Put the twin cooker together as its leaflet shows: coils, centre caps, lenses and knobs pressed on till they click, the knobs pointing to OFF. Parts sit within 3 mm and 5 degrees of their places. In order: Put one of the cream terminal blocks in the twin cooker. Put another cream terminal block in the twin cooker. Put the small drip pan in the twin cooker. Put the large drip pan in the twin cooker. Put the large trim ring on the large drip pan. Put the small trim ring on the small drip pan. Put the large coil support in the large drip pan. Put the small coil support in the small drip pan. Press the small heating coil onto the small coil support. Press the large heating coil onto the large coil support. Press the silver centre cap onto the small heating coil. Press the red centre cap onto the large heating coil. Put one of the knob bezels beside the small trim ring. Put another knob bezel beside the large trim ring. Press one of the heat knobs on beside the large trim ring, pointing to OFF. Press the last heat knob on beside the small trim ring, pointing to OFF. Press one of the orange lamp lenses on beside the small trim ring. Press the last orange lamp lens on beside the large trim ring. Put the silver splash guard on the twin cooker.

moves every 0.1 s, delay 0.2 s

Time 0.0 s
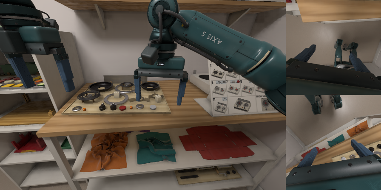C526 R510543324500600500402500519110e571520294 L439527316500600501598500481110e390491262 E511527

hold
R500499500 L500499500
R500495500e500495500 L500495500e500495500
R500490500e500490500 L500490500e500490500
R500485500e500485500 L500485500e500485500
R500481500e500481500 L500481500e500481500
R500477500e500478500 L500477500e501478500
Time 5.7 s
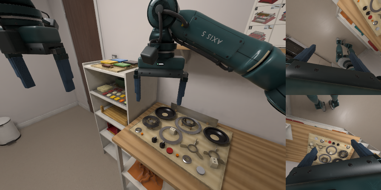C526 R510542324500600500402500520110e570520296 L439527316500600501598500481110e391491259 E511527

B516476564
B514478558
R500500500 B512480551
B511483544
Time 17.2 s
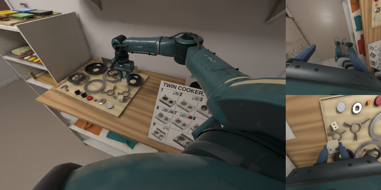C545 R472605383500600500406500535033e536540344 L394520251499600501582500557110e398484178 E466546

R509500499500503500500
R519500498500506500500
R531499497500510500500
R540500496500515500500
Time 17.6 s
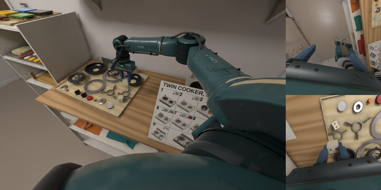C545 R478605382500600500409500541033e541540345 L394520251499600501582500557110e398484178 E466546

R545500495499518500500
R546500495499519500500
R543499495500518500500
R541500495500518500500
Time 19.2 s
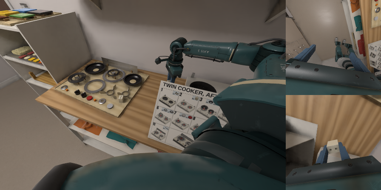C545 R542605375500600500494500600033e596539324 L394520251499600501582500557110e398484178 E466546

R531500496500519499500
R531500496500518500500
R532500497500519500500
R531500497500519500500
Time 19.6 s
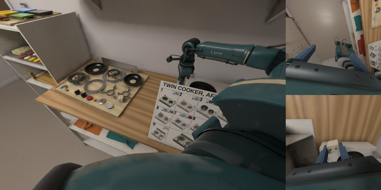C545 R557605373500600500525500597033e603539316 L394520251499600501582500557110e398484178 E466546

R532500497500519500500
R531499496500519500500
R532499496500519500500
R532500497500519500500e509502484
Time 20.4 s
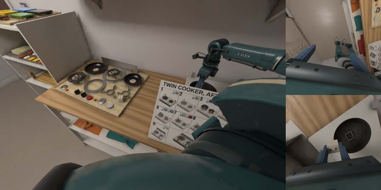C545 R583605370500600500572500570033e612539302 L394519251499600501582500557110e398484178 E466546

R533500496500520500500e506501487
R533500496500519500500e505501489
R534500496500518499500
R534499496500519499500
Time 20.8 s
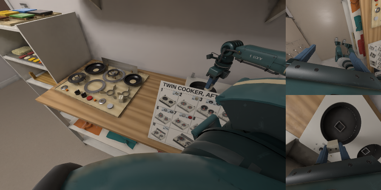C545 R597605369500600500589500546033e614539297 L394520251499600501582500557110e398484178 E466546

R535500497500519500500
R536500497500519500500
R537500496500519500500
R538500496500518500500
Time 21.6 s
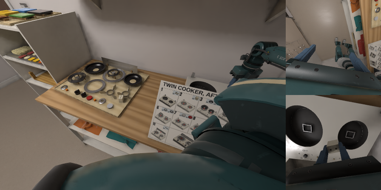C545 R630605365500600500600500491033e616539292 L394520251499600501582500557110e398484178 E466546

R537515497500517500500
R528525498500515499500
R515524499500509499500
R506518499501505499500
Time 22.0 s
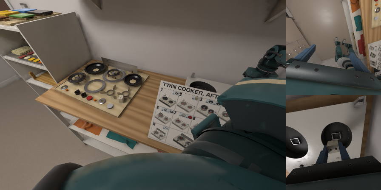C545 R645611363500600500594500466033e614541297 L394520251499600501582500557110e398484178 E466546

R501509500
hold
hold
hold
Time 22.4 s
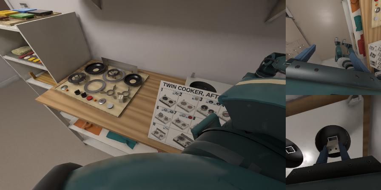C545 R647616363500600500592500462033e613541299 L394520251499600501582500557110e398484178 E466546

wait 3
R499505500
R499510499
R498513499
R498515499
R499514500
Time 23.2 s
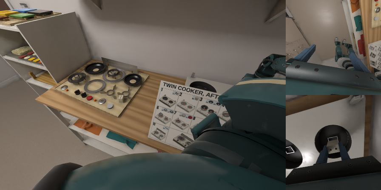C545 R647619363500600500592500462033e613542299 L394520251499600501582500557110e398484178 E466546

R500510500
R500505500
hold
hold
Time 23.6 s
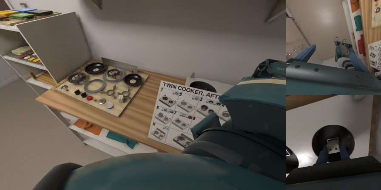C545 R646624362500600500592500462033e612542301 L394520251499600501582500557110e398484178 E466546

hold
R500502500
R500504501
R500505501
R499505500
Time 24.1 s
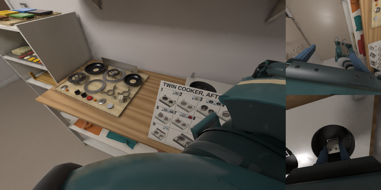C545 R646625363500600500592500462033e612542302 L394520251499600501582500557110e398484178 E466546

R500505500
R500505500
R500505500
R500505500
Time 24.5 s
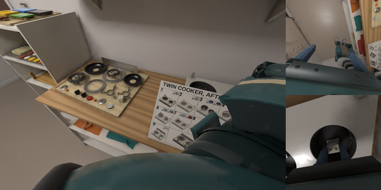C545 R646627363500600500592500462033e611542303 L394520251499600501582500557110e398484178 E466546

hold
hold
hold
R500500500500500500515
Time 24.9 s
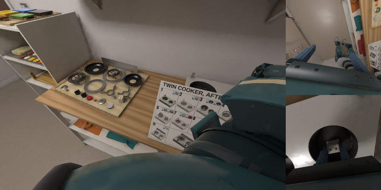C545 R646629363500600500592500462033e611543304 L394520251499600501582500557110e398484178 E466546

R500500500500500500510
hold
hold
R500497500
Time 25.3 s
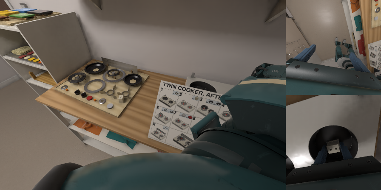C545 R646629363500600500592500462043e611543304 L394520251499600501582500557110e398484178 E466546

R500490500
R500481500
R499471500500500501500
R500465499
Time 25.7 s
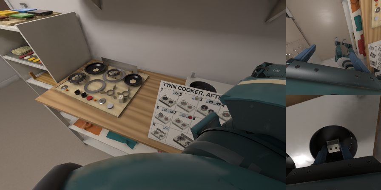C545 R646624363500600501592500462043e612542302 L394520251499600501582500557110e398484178 E466546

R501463499
R500469499
R500479500
R500488500
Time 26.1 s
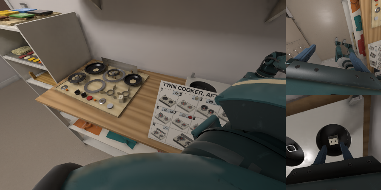C545 R646611363500600501592500462043e614539296 L394520251499600501582500557110e398484178 E466546

hold
hold
hold
hold
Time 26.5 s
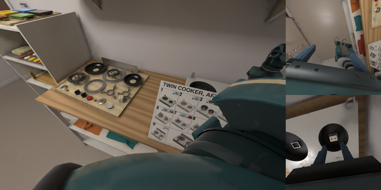C545 R646606363500600500592500462043e615539296 L394520251499600501582500557110e398484178 E466546

hold
R499500501
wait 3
B503502502
B513508506
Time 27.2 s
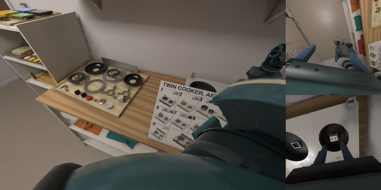C545 R646606363500600500592501462043e615539296 L394520251499600501582500557110e398484178 E466546

R499500500 B526517513
B538524519
B545529523
B547531523
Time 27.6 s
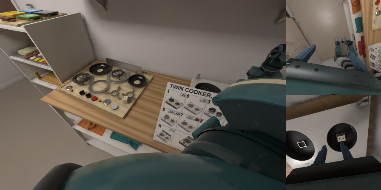C545 R646607363499600501592501462043e614539296 L394520251499600501582501557110e398484178 E466546

B544529522
B538525519
B527517514
B513509507
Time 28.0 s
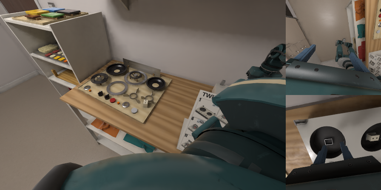C545 R646606363500600500592500462043e617539294 L394520251500600500582500557110e400484178 E466546

hold
hold
R501500500500500500500
hold
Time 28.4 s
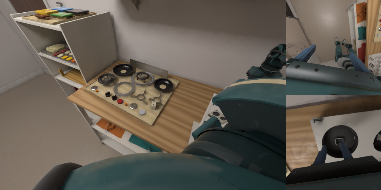C545 R646607363500600500592500462043e614539296 L394520251499600501582500557110e398484178 E466546

R498500501
hold
hold
hold
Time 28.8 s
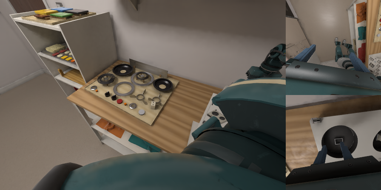C545 R646607363500600500593500462043e614539296 L394520251499600501582500557110e398484178 E466546

R498500500
R492500500
R484500499500500500495
R471500499500499500500
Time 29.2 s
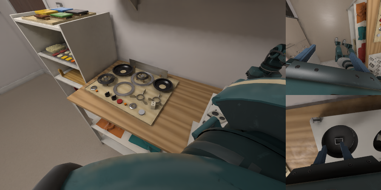C545 R645607363500600500592500462043e615539295 L394520251499600501582500557110e398484178 E466546

R460501498500498500500
R453501498
R448501498500498500500e503499492
R447501498e501500497
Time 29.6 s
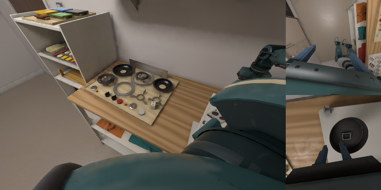C545 R629607362500600501593500464038e617537290 L394520251499600501582500557110e398484178 E466546

R446501498499498501500e500501501
R446501498499497501500e499501503
R445500499500497501500
R446501498500497501500
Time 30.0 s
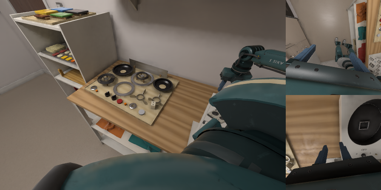C545 R603607362500600500595500468038e617537289 L394520251499600501582500557110e398484178 E466546

R446501498500497500500
R446501499500497500500
R446501498
R447501498499498501500
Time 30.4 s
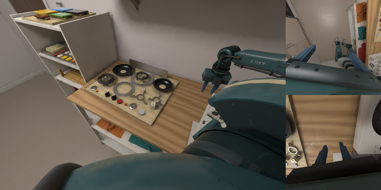C545 R582608361501600501596500471038e615537296 L394520251499600501582500557110e398484178 E466546

R446501498499497501500
R446501498500497500500
R447500498500497500500
R446500498500497500500
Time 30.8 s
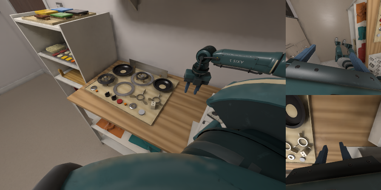C545 R556608360500600500597500475038e609538307 L394520251499600501582500557110e398484178 E466546

R446501498500497500500
R447501499500498501500
R447503498500498501500e469504532
R451512498500498500500e466503530
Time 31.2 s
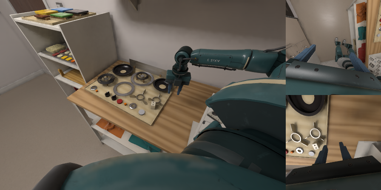C545 R532609360500600500598500479038e598541321 L394520251499600501582500557110e398484178 E466546

R455521499500498500500
R468530499500498500500
R482534499
R493528500500499501500
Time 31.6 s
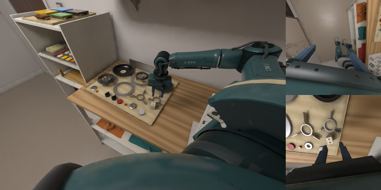C545 R516619359501600500598499481038e584544332 L394520251499600501582500557110e398484178 E466546

R498519500
R500510500
hold
hold
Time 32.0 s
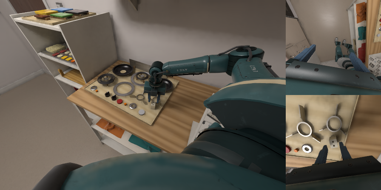C545 R515626359500600500598500482038e581547334 L394520251499600501582500557110e398484178 E466546

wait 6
R501499500
hold
hold
hold
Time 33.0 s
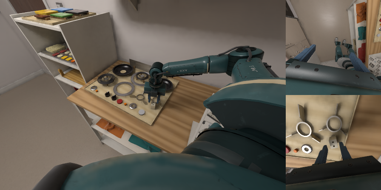C545 R515626359500600500598500482038e581547334 L394520251499600501582500557110e398484178 E466546

R501505500500502500500
R501510500500503500500
R501514500
R500515500
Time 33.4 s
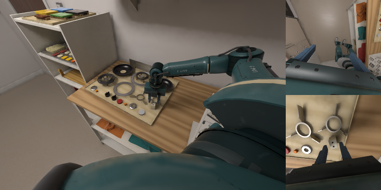C545 R515628359500600500598500480038e581547334 L394520251499600501582500557110e398484178 E466546

R500513499
R499509500
R500505500
hold
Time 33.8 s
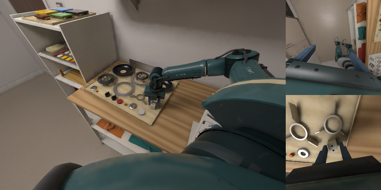C545 R515633359500600500598500480038e580549334 L394520251499600501582500557110e398484178 E466546

hold
R500500500500500500478
hold
hold
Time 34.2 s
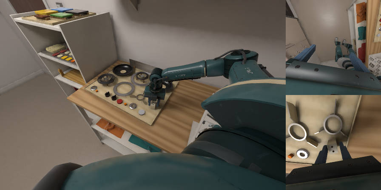C545 R515634359500600500598500480032e580549334 L394520251499600501582500557110e398484178 E466546

hold
hold
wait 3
R500491500
R500481500
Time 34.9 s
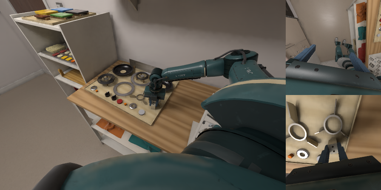C545 R515634359500600500598500480026e580549334 L394520251499600501582500557110e398484178 E466546

R501467501501499500500
R504458500500497500500
R514454499500494500500
R525455499500491500500
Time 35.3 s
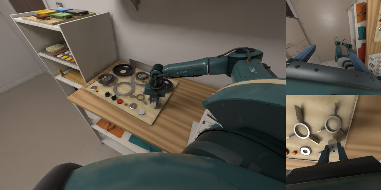C545 R516621359500600500598500482026e583546333 L394520251499600501582500557110e398484178 E466546

R539466499500489500500
R549478498499488499500
R554489498499487499500
R555496499500486500500
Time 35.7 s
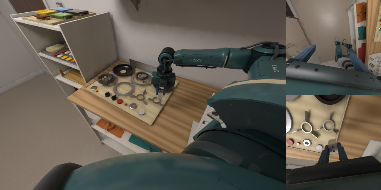C545 R529607359500600501600500494026e597541323 L394520251499600501582500557110e398484178 E466546

R556500498500485500500
R557500498500484500500e526496463
R556500498500484500500e522499463
R556501498500484499500e519499465
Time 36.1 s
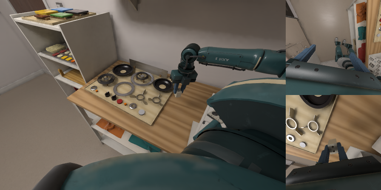C545 R552605358500600500599500516026e609538307 L394520251499600501582500557110e398484178 E466546

R557500498500484499500e516498466
R555500498500483500500e512496469
R556500498500483500500e510499472
R556500499501483500500
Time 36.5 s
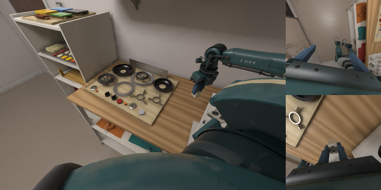C545 R580605356500600500591500542026e616537292 L394520251499600501582500557110e398484178 E466546

R556500499501484499500
R556500498500484499500
R556500498500484500500
R556500499500485500500e502504491
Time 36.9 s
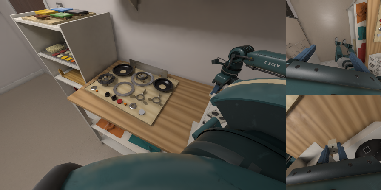C545 R601605356500600500580500560026e618536283 L394520251499600501582500557110e398484178 E466546

R556500498500486499500
R555500499501486499500
R556501498501486499500
R553503499500488499500
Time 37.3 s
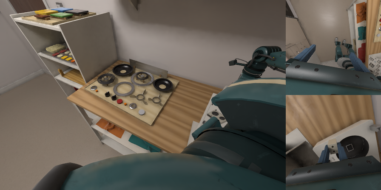C545 R628605355499600500563500578026e619537281 L394520251499600501582500557110e398484178 E466546

R543514499500490499500
R529525500500492500500
R515524501500495500500e496510512
R505517501500497499500e498509505
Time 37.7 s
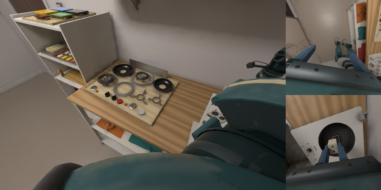C545 R646609354499600500552500586026e617539287 L394520251499600501582500557110e398484178 E466546

R500509500e500505502
R499503500
hold
hold
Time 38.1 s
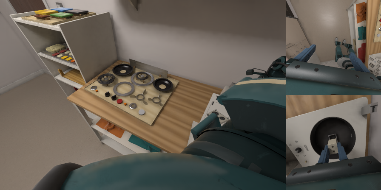C545 R648616354500600500548500588026e617541289 L394520251499600501582500557110e398484178 E466546

hold
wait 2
R499504500
R499509500
R499513501
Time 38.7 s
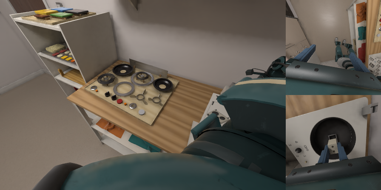C545 R648616354500600500548500588026e617541289 L394520251499600501582500557110e398484178 E466546

R499515500
R499513500
R500509500
R500505500
